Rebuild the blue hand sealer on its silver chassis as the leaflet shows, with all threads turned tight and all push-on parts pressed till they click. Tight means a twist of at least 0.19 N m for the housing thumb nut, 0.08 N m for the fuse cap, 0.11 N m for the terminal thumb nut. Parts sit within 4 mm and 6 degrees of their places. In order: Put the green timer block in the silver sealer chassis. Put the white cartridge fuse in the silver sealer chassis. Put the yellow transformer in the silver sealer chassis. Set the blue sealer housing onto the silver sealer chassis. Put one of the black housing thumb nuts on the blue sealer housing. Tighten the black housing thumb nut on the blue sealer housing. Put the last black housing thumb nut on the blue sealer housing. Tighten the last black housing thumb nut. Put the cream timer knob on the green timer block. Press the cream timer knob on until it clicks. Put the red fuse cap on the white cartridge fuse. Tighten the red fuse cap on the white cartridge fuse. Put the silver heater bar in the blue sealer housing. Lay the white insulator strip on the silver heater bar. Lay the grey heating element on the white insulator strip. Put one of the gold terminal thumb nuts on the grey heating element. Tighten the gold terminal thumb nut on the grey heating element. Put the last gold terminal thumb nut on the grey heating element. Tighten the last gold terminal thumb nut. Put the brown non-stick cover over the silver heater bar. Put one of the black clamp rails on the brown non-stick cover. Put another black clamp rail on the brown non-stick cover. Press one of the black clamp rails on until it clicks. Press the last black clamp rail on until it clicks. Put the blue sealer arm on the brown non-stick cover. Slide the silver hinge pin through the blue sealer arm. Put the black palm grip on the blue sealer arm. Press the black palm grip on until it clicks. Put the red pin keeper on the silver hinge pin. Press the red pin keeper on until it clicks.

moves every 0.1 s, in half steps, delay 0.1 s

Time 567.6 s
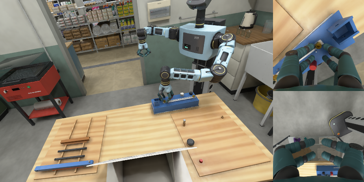C536 R500632563500600500599500510013t519485609i519514609m481515609r481485609e526592633 L531667445500600500416500554021t519519631i519482631m481482631r481518631e608619436

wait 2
Lt500496500i500505500m500505500r500495500
L503500498500510500500
L508500494500550500500t500496500r500495500
L513500488500598500500t500499500i500502499m500502499r500497499e508494491
L516498481498636501500t500496498i500508497m500507497r500493497e512490486
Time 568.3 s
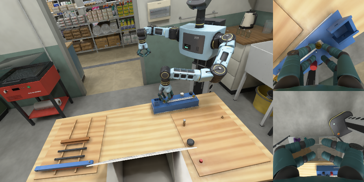C536 R500632563500600500599500510013t519485609i519514609m481515609r481485609e526592633 L531667444500600500420500559014t519515631i519485631m481486631r481514631e608618436

L515498476498656501500t500493497i500514494m500512495r500488494
L508498474500662500500t500491496i500515493m500513494r500487494
L504498475500664500500t500491497i500515494m500510496r500490496
L496498475500666500500
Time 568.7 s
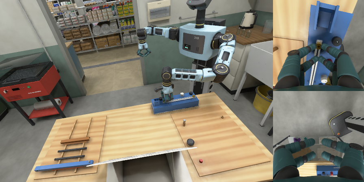C536 R500632563500600500599500510013t519485609i519514609m481515609r481485609e526592633 L533667441500600500483500599011t519514630i519487630m481494628r481506627e610616433

L493498478500658500500
L494498485500616500500
L496498491500568500500
hold
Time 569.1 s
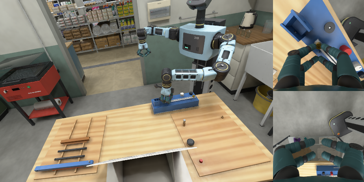C536 R500632563500600500599500510013t519485609i519514609m481515609r481485609e526592633 L532667438500600500561500579010t519513630i519487630m481494628r481506628e609613433

hold
L503498500
hold
Lt500492497i500513495m500507497r500493497
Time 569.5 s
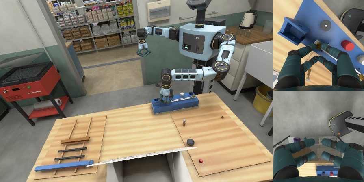C536 R500632563500600500599500510013t519485609i519514609m481515609r481485609e526592633 L532667437500600500571500571010t519513630i519487630m481494628r481506628e609613433

L504498502500496500500t500496499i500506498m500503499r500497499
L504498502500490500500t500501500i500499500m500499500r500501500
L508498507500456500500t500503500i500498500m500497500r500503500
L510498513501410502500t500504500i500497500m500497500r500504500
L512498519501372502500
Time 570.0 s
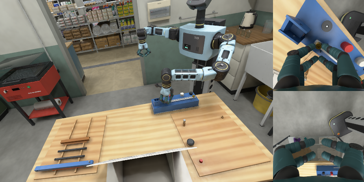C536 R500632563500600500599500510013t519485609i519514609m481515609r481485609e526592633 L532667438500600500562500578015t519515630i519485631m481492628r481508628e609613433

L510500523500350500500t500501500m500498500e503524508
L505500524500344500500i500498500m500495501r500505501
L501500524500340500500m500494502r500506502
L495500524500340500500t500501501m500494502r500506502
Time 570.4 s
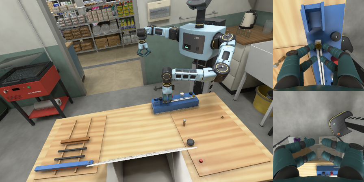C536 R500632563500600500599500510013t519485609i519514609m481515609r481485609e526592633 L533667441500600500490500599019t519517630i519483631m481488629r481512629e610616433

L491498522500340500500m500495502r500505502
L491500514500372500500
L494498509500420500500
Lm500498500
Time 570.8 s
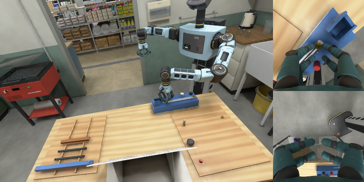C536 R500632563500600500599500510013t519485609i519514609m481515609r481485609e526592633 L531667444500600500422500562021t519518631i519482631m481483631r481517631e608618435

Lr500501500
hold
L503500500
Lt500497500i500502500m500502500r500498500
Lt500494500i500505500m500505500r500495500
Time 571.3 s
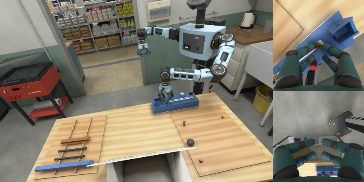C536 R500632563500600500599500510013t519485609i519514609m481515609r481485609e526592633 L531667444500600500416500554020t519518631i519482631m481481631r481518631e607619436

L503500500500502500500
L508500497500536500500t500499500i500501500m500501500r500499500
L513500490500584500500t500496498i500505498m500505498r500495498
L515498484500628500500t500492497i500511496m500510496r500490496
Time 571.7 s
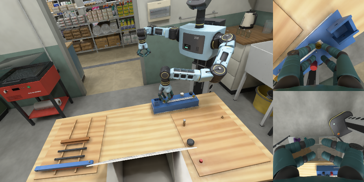C536 R500632563500600500599500510013t519485609i519514609m481515609r481485609e526592633 L531667444500600500421500561013t519514632i519485631m481485631r481514631e607619436

L515498476500652500500t500490495i500516493m500514494r500486494
L509498476500660500500e507484490
L505498474501664502500t499490496i500516493m500508497r500492497e504486492
L498498474501664502500
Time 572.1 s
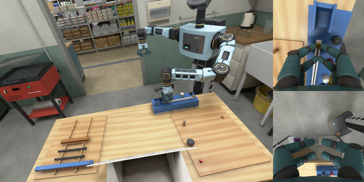C536 R500632563500600500599500510013t519485609i519514609m481515609r481485609e526592633 L533667441500600500487500599010t519513630i519487630m481494627r481506628e609616433

L494498475501664502500
L494498482500630500500
L494498489500582500500i500514494m500506497r500494497
L499498496
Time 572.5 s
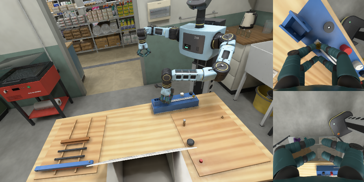C536 R500632563500600500599500510013t519485609i519514609m481515609r481485609e526592633 L532667438500600501563500578010t518512630i519487630m481494628r481506628e609614433

Lt501491497i500513495m500505498r500495498
Lt501492497m500504498r500496498
Li500512495
Lt500493498i500510496m500503499r500497499
L501498502500496500500t500497499i500505498m500501499r500499499
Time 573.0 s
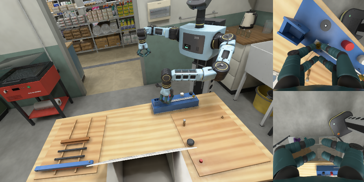C536 R500632563500600500599500510013t519485609i519514609m481515609r481485609e526592633 L532667437500600501570499571010t519513631i519487630m481493628r481506628e609613433

L504498502500490500500t500501500i500499500m500499500r500501500
L506498508498456501500t500503500i500497500m500498500r500502500
L510498513498412501500t500504500i500496500m500496500r500504500
L512500519500372500500
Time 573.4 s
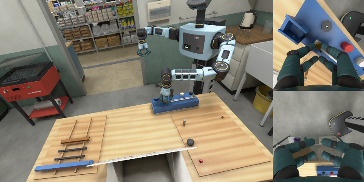C536 R500632563500600500599500510013t519485609i519514609m481515609r481485609e526592633 L532667438500600500562500578015t519515631i519484631m481492628r481508628e609613433

L510500523500350500500i500499500m500495501r500505501
L505500524500342500500t500501500i500499500m500494502r500506502
L501498524500340500500t500501500m500494502r500506502e492524513
L495498524500340500500m500495502r500505502
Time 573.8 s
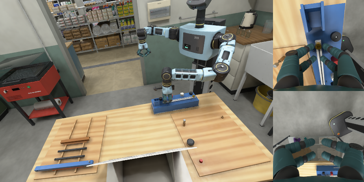C536 R500632563500600500599500510013t519485609i519514609m481515609r481485609e526592633 L533667441500600500489500599020t519518631i519482631m481486629r481513630e610615433

L491500522500340500500r500504501
L492500516498374501500m500498501
L494500509498420501500
Lm500499500
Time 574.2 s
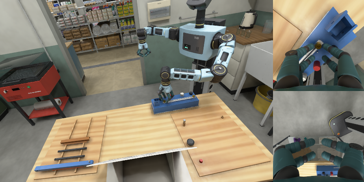C536 R500632563500600500599500510013t519485609i519514609m481515609r481485609e526592633 L532667444500600500422500563021t519518631i519482631m481482631r481518631e608619435

hold
hold
hold
L503498500t500498500i500501500m500502500r500498500
L504496499503510500500t500495500i500504500m500505500r500495500
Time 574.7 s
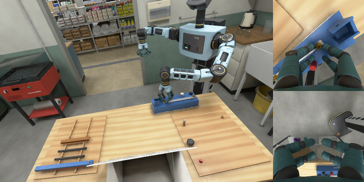C536 R500632563500600500599500510013t519485609i519514609m481515609r481485609e526592633 L531667445500600499416500554021t519518631i519482631m481482631r481518631e607619436

L508496494503550500500
L513498488503598500500i500504500m500504500
L516500481500636500500t500498499i500503499m500503499r500497499
L515500476500656500500t500494498i500509497m500508497r500492497
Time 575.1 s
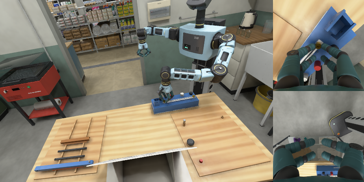C536 R500632563500600500599500510013t519485609i519514609m481515609r481485609e526592633 L532667444500600500435500576013t519514631i519485631m481487631r481514631e608618435

L509498476500662500500t500490496i500514494m500513494r500487494
L504498475500664500500i500514494m500512494r500487494
L498498474500666500500t500489496i500515494m500510496r500490496
L493498478500658500500t500490496m500508497r500492497
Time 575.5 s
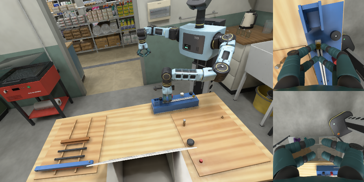C536 R500632563500600500599500510013t519485609i519514609m481515609r481485609e526592633 L533667440500600500516500599010t519512630i519486630m481494628r481506628e610615433

L495498484500616500500
L496498491500568500500t500491497i500514495m500507497r500493497
Lt499492497i500512495m500505498r500495498
L502498499t499493497i500511496m500504498r500496498
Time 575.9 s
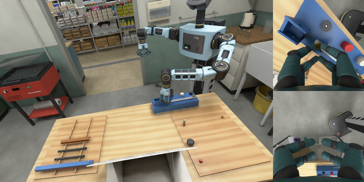C536 R500632563500600500599500510013t519485609i519514609m481515609r481485609e526592633 L532667437501600500569499572010t519512631i519486631m481494628r481506628e609612433

Lt500494498i500509497m500502499r500498499
Lt500495498i500508497m500501499r500499499
Lt500496499i500506498m500501500r500499500
L503498500501494502500t500499500i500502500m500501500r500499500
L504498502500482500500t500501500i500499500m500499500r500501500e501510504
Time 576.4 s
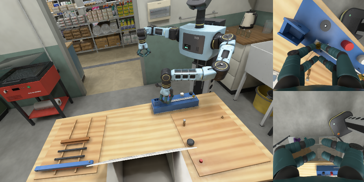C536 R500632563500600500599500510013t519485609i519514609m481515609r481485609e526592633 L532667437501600500571499571011t519513631i519486631m481493628r481507628e608612433

L509500508500442500500t500503500i500497500m500497500r500503500
L511500514500398500500t500504500i500496500m500496500r500504500
L511500522500364500500
L510500523500348500500i500499500m500495501r500505501
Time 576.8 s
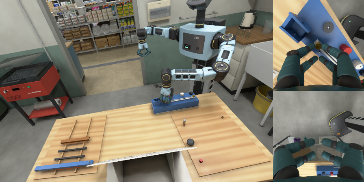C536 R500632563500600500599500510013t519485609i519514609m481515609r481485609e526592633 L532667438501600500552499585017t519516631i519483631m481491629r481509629e609614433

L504498525500342500500m500494502r500506502
L498498524500340500500t500501500m500494502r500506502
L492500523500338500500i500499500m500495501r500505501
L490500520500346500500
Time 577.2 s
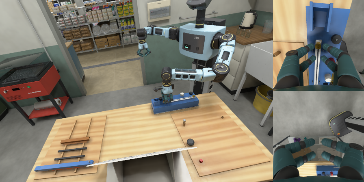C536 R500632563500600500599500510013t519485609i519514609m481515609r481485609e526592633 L533667442500600501473500596020t519518631i519482631m481485630r481515630e609616434

L492500513500386500500
hold
L501498504498472501500
hold
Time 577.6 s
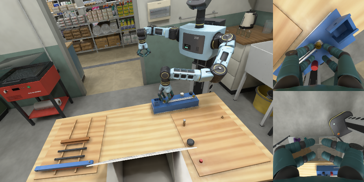C536 R500632563500600500599500510013t519485609i519514609m481515609r481485609e526592633 L531667445500600501418500558022t519519631i519481631m481482631r481518631e608618436

hold
L504500499500500500500
L503500498
hold
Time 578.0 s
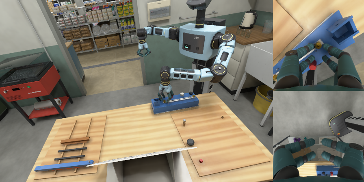C536 R500632563500600500599500510013t519485609i519514609m481515609r481485609e526592633 L531667445500600500416500554022t519519631i519481631m481482631r481518631e608618436

Lt500494500i500505500m500504501r500496501
hold
L506498495500528500500i500505500m500504500r500496500e501504502
L512498489500576500500t500497499i500504499m500504499r500496499
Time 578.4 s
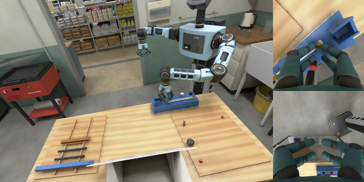C536 R500632563500600500599500510013t519485609i519514609m481515609r481485609e526592633 L531667445500600500416500555014t519514632i519485631m481485631r481515631e608618436

L515500484500620500500t500499500i500502500m500502500r500498500
L516500478500648500500t500498499i500502500m500501500r500499500
L512500476500660500500
L507498472500664500500i500503499
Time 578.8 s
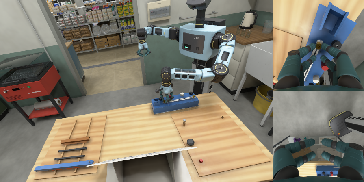C536 R500632563500600500599500510013t519485609i519514609m481515609r481485609e526592633 L533667442500600500462500593013t519514632i519486632m481487631r481513631e609617434

L502500473500664500500
L495498474500664500500
L494500479500638500500t500497499i500503499
L495498486500592500500i500504499
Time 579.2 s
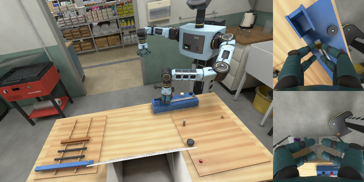C536 R500632563500600500599500510013t519485609i519514609m481515609r481485609e526592633 L533667438500600500547500588013t519514631i519486631m481487631r481513631e609614433

Lt500496499
hold
Lt499496499i500504499
hold
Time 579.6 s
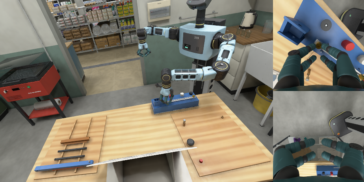C536 R500632563500600500599500510013t519485609i519514609m481515609r481485609e526592633 L532667437500600500571500571012t519514631i519486632m481487631r481513631e609612433

Lt499495499i500505499
L503500500500498500500t500502499i500498499m500494500r500506500
L506500501500492500500t500503499i500497498
L508500504500464500500t500504498i500497498
L510498510500420500500t500503499i500497499m500498500
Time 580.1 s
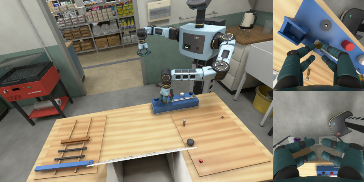C536 R500632563500600500599500510013t519485609i519514609m481515609r481485609e526592633 L532667437501600500569500572016t518516631i519484631m481483631r481517631e608612433

L510498517501378502500t500502501i500498501e505520504
L510498523501354502500e504522505
L506500525500344500500i500499501e500526510
L502500526500340500500
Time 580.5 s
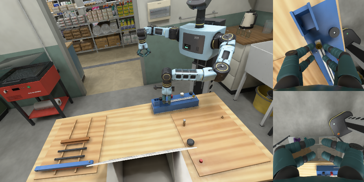C536 R500632563500600500599500510013t519485609i519514609m481515609r481485609e526592633 L533667440500600500515500599021t518519631i519482631m481481631r481519631e610614433

L495500524500340500500
L491498522500338500500
L490500517500364500500
L494500512500410500500
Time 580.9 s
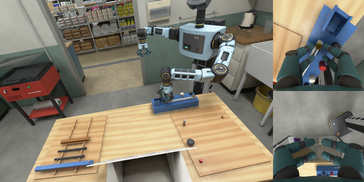C536 R500632563500600500599500510013t519485609i519514609m481515609r481485609e526592633 L532667443500600500435500576021t518519631i519481631m481481631r481519631e609618435

hold
hold
hold
hold
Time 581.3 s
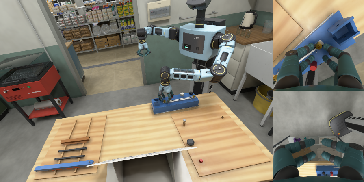C536 R500632563500600500599500510013t519485609i519514609m481515609r481485609e526592633 L531667444500600500416500555021t518519631i519481631m481481631r481519631e607619436

hold
L503498500t500494500i500505500m500505500r500495500
L504496499498510501500
L508496494498550501500i500505500m500505500r500495500
L513498488500598500500t500497499i500504499m500504499r500496499
L516498481500636500500t500494497i500509496m500508496r500492496
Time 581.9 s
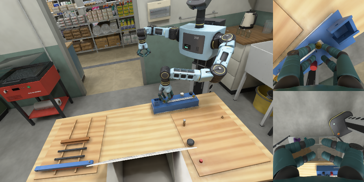C536 R500632563500600500599500510013t519485609i519514609m481515609r481485609e526592633 L531667444500600500420500560014t518515632i519485631m481486631r481515631e608618436

L515498476500656500500t500492496i500513494m500511495r500489495
L509498476501662502500t500493497i500510496m500508497r500492497
L505498474500664500500t500492497i500512495m500507497r500494497
L498498474500666500500t500491496i500513494r500494497e493484498
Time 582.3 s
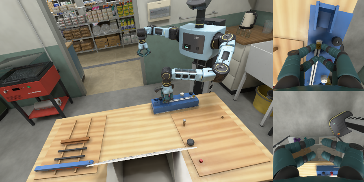C536 R500632563500600500599500510013t519485609i519514609m481515609r481485609e526592633 L533667441500600500483500599010t518513631i519487630m481494628r481507628e610615433

L493498478500658500500t500489496i500515494m500508497r500492497e490488503
L492496483500616500500
L496496491500568500500
Lt500492497i500513495m500505498r500495498
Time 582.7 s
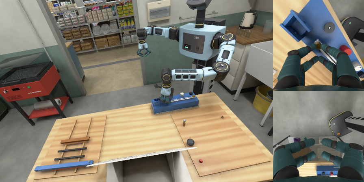C536 R500632563500600500599500510013t519485609i519514609m481515609r481485609e526592633 L532667438500600500561500579010t519513631i519487630m481494628r481506628e609613433

L502498499t499495498i500507497m500499500r500501500
hold
hold
L503498500501494502500t500496499i500506498m500501500r500499500
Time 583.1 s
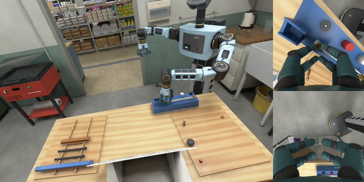C536 R500632563500600500599500510013t519485609i519514609m481515609r481485609e526592633 L532667437500600500571500571011t519513631i519486631m481493629r481508628e608613433

L506498501501484502500t500499500i500502500m500501500r500499500
L508498507501450502500t500501500i500499500m500499500r500501500
L511498512500416500500t500503500i500497500m500497500r500503500
L512498516500388500500t500504500i500496500m500496500r500504500
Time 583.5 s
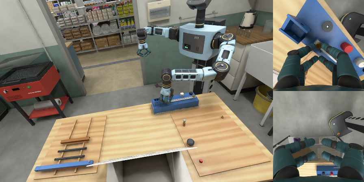C536 R500632563500600500599500510013t519485609i519514609m481515609r481485609e526592633 L532667438500600500560500580014t519515631i519485631m481492629r481508629e609613433

L510500520500376500500
L507500520500372500500m500494501r500505501
L503500520500370500500m500494502r500506502
L498500521500370500500m500494502r500506502
